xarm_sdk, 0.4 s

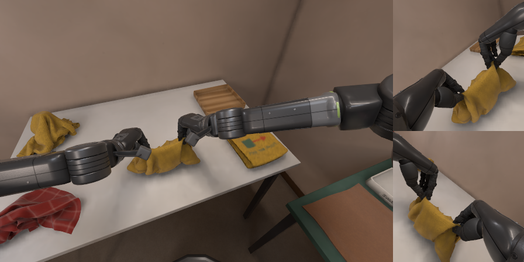R 493 47 909, 8 28 -96, 76 60 25, 0, tips 15 39 125, 22 52 126, 1 51 125, -12 47 121, -28 49 109. L 446 170 909, 25 -17 -95, -97 -4 -25, 0, tips 15 -43 124, 23 -54 127, 3 -50 125, -13 -47 122, -27 -49 109. Base. Head 0 42. Camera 111 1 1348, 69 0 -72, 0 -100 0
right.set_servo_cartesian([492.8, 46.8, 909.3, 165.5, -9.5, 130.9])
right.set_gripper_position(0)
right.move_thumb(15.4, 38.7, 124.5)
right.move_index(22.1, 51.6, 126.1)
right.move_middle(1.4, 50.9, 125.4)
right.move_ring(-12.2, 46.9, 121.4)
right.move_little(-27.7, 48.8, 109.1)
left.set_servo_cartesian([446.2, 169.5, 909.2, -165.6, -9.9, -90.2])
left.set_gripper_position(0)
left.move_thumb(15.0, -42.6, 124.3)
left.move_index(22.6, -54.1, 126.8)
left.move_middle(3.1, -50.0, 125.0)
left.move_ring(-12.7, -47.4, 121.8)
left.move_little(-27.2, -49.2, 109.1)
base.move(0.0, 0.0, 0.0)
head.move(0.0, 41.9)

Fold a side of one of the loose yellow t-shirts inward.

right.set_servo_cartesian([448.2, 30.4, 861.3, 165.7, -9.5, 130.9])
right.move_thumb(20.9, 79.9, 100.5)
right.move_index(18.0, 27.0, 113.8)
right.move_middle(5.3, 38.7, 118.7)
right.move_ring(-13.0, 47.5, 122.1)
right.move_little(-27.7, 49.5, 109.1)
left.set_servo_cartesian([401.9, 152.9, 860.7, -165.8, -9.9, -90.3])
left.move_thumb(20.8, -83.0, 99.6)
left.move_index(18.1, -26.9, 113.3)
left.move_middle(4.6, -38.9, 118.6)
left.move_ring(-12.7, -48.1, 121.8)
left.move_little(-27.5, -49.5, 109.1)
base.move(0.0, 0.1, 0.0)
head.move(-0.2, 41.9)
